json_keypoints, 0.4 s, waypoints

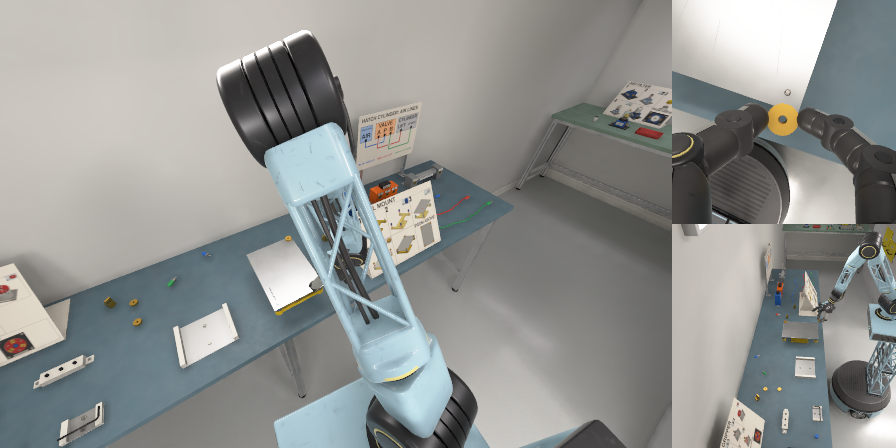R 545 -13 152, 39 18 -90, 42 -91 -1, 23, tips 0 -25 176, 30 111 168, 0 21 178, -30 117 164. Base. Camera 16 170 928, 68 -30 -68, -40 -92 0
{"arm": {"points": [498.5, -34.5, 260.8, 535.8, 6.9, 152.4, 553.8, -31.9, 152.2], "thumb": [0.0, -25.0, 176.0], "index": [30.3, 110.8, 167.8], "middle": [0.0, 21.1, 178.2], "ring": [-30.3, 117.0, 163.7]}, "base": [0.0, 0.0, 0.000]}

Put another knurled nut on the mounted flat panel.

{"arm": {"points": [523.2, -28.7, 236.9, 563.6, 6.0, 128.5, 575.4, -19.5, 128.4], "thumb": [0.0, -21.4, 175.0], "index": [30.3, 110.5, 168.0], "middle": [0.0, 15.5, 176.4], "ring": [-30.3, 117.8, 163.2]}}
